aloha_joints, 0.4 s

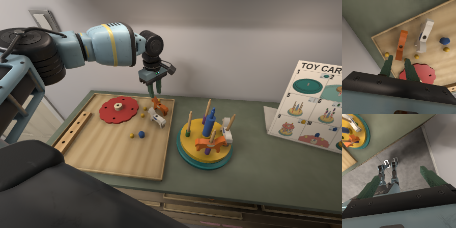R joints 143 55 -69 124 -48 115 -99, 300 -246 364, 0 0 -100, 0 -100 0, 110. L joints 125 37 -108 72 102 -82 -77, 610 291 111, 0 0 -100, -94 33 0, 32. Torso joints 430. Base. Head 23 46. Camera 176 31 490, 64 27 -72, 39 -92 0
[2.176, 0.646, -1.884, 1.249, 1.775, -1.431, -1.344, 0.30, 2.496, 0.968, -1.200, 2.161, -0.834, 2.003, -1.722, 1.00, 0.430, 0.000, 0.000, 0.000, 0.400, 0.801]

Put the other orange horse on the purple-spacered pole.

[2.128, 0.646, -1.884, 1.248, 1.749, -1.391, -1.340, 0.30, 2.496, 0.968, -1.200, 2.161, -0.834, 2.003, -1.722, 1.00, 0.430, 0.000, 0.000, 0.000, 0.399, 0.801]
